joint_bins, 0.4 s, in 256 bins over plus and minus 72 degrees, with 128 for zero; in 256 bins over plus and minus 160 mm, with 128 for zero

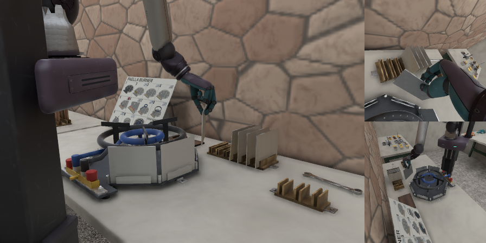R joints 25 51 11 103 96 -46 -40, 496 -245 1008, 1 -8 -100, 6 -100 8, 0, tips 15 41 124, 24 54 125, 6 53 125, -10 42 56, -22 42 51. Torso joints 881. Base. Camera -470 -367 1189, 96 20 -22, 20 -98 -2

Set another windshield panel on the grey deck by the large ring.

126 133 126 129 120 129 137 0 128 128 128 128 128 128 128 128 128 128 129 127 128 128 128 128 128 128 128
